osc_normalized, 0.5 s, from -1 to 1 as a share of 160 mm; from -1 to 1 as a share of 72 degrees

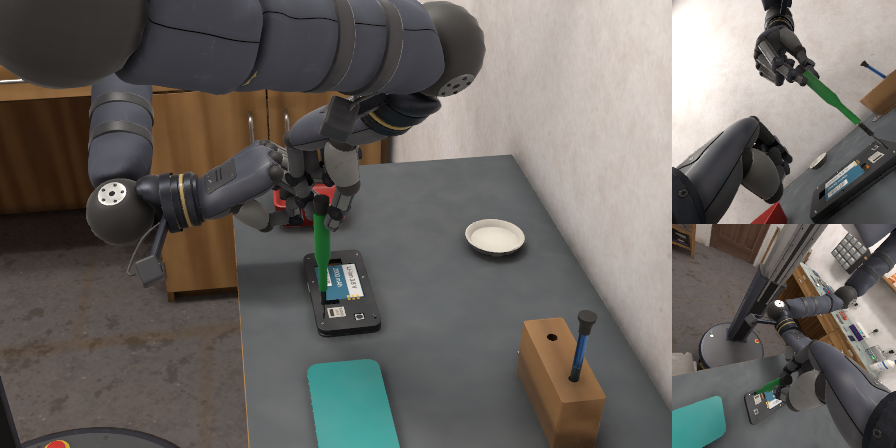R 446 -163 1028, -1 3 -100, -82 57 3, 1, tips 15 37 124, 15 62 125, 7 45 63, -10 43 56, -22 42 51. L 435 -48 961, 83 26 -49, -51 2 -86, 0, tips 21 -44 81, 17 -48 124, 6 -44 74, -10 -40 66, -23 -38 60. Base. Camera 509 -868 1489, -6 83 -56, 100 7 -1

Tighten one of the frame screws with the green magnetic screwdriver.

[-0.002, 0.013, 0.002, -0.002, 0.000, 0.644, 1.00, 0.000, 0.000, 0.000, 0.000, 0.000, 0.000, 0.000, 0.000, 0.000, 0.000, 0.000, 0.000, 0.000, 0.000, 0.000, 0.000, 0.000, 0.000, 0.000, 0.000, 0.000, 1.00, 0.000, 0.000, 0.000, 0.000, 0.000, 0.000, 0.000, 0.000, 0.000, 0.000, 0.000, 0.000, 0.000, 0.000, 0.000, 0.000, 0.000, 0.000]
